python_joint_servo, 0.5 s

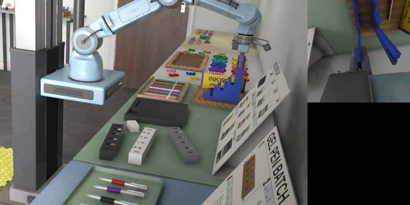R joints -5 52 -16 54 -14 90 145, 722 -22 187, 0 0 -100, 0 100 0, 5. Torso joints 471. Base. Camera 667 -1573 494, -17 93 -31, 97 21 9
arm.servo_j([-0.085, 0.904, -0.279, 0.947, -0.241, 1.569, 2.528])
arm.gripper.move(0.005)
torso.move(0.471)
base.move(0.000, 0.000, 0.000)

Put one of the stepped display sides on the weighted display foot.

arm.servo_j([-0.082, 0.893, -0.290, 0.876, -0.283, 1.677, 2.489])
arm.gripper.move(0.000)
